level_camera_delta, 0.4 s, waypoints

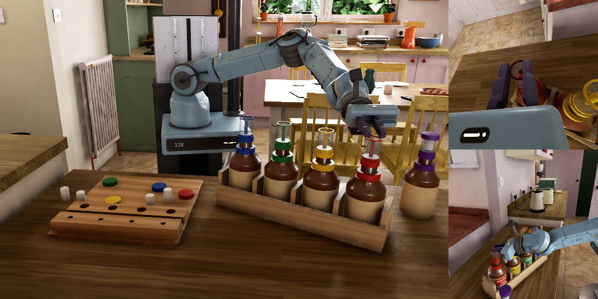R 295 231 732, -3 21 -98, -100 2 4, 18. Base. Camera 464, 0 35 94, 100 -1 0

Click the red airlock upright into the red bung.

R498496500506500504499 B500500500
